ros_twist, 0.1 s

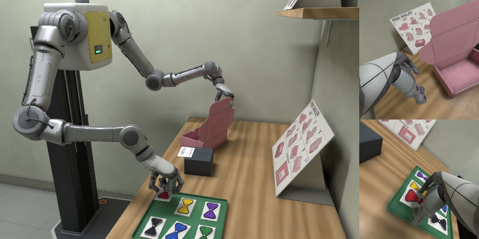R 539 -444 853, 0 0 -100, 100 -5 0, 28, tips 14 19 123, 17 80 124, 7 47 74, -11 44 65. L 678 239 938, -15 -27 -95, -89 46 1, 25, tips 15 -22 122, 17 -79 123, 7 -47 80, -11 -43 72. Base. Camera 764 -1250 1430, -20 92 -35, 98 21 -1

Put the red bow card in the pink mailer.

right_twist: {linear: {x: -0.022, y: 0.202, z: 0.099}, angular: {x: -0.01, y: -0.01, z: 0.43}}
right_gripper: {position: 0.014}
right_thumb: {thumb_x: 0.000, thumb_y: 0.010, thumb_z: -0.001}
right_index: {index_x: 0.000, index_y: -0.010, index_z: 0.000}
right_middle: {middle_x: 0.000, middle_y: 0.005, middle_z: -0.009}
right_ring: {ring_x: 0.000, ring_y: 0.000, ring_z: 0.000}
left_twist: {linear: {x: 0.000, y: 0.000, z: 0.000}, angular: {x: 0.00, y: 0.00, z: 0.00}}
left_gripper: {position: 0.025}
left_thumb: {thumb_x: 0.000, thumb_y: 0.000, thumb_z: 0.000}
left_index: {index_x: 0.000, index_y: 0.000, index_z: 0.000}
left_middle: {middle_x: 0.000, middle_y: 0.000, middle_z: 0.000}
left_ring: {ring_x: 0.000, ring_y: 0.000, ring_z: 0.000}
cmd_vel: {linear: {x: 0.000, y: 0.000}, angular: {z: 0.00}}
